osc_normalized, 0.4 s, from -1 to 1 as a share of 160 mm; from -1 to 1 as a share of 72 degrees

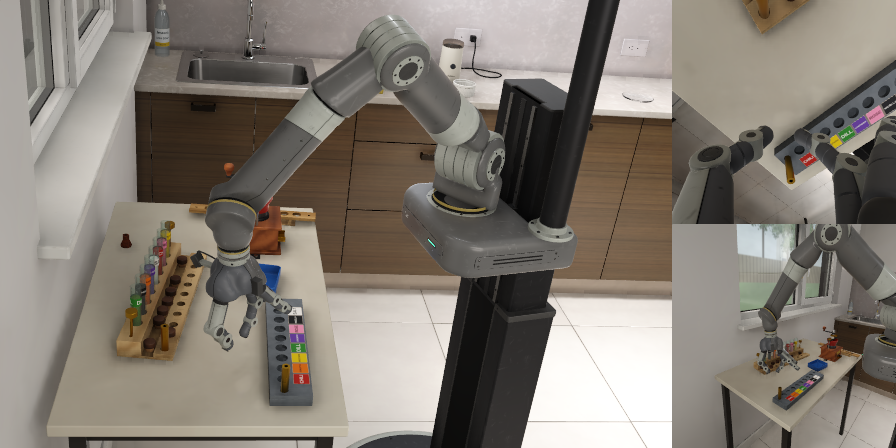R 555 75 117, -7 -3 -100, -82 -57 7, 27, tips 0 -26 176, 30 121 160, 0 24 178, -30 119 162. Base. Camera 887 1380 1059, -33 -83 -45, -94 33 9

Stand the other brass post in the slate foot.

[0.392, -0.388, 0.007, 0.002, -0.008, -0.112, 0.65, 0.000, 0.000, 0.000, 0.000, -0.009, 0.009, 0.000, 0.000, 0.000, 0.000, -0.024, 0.016, 0.000, 0.000, 0.000]
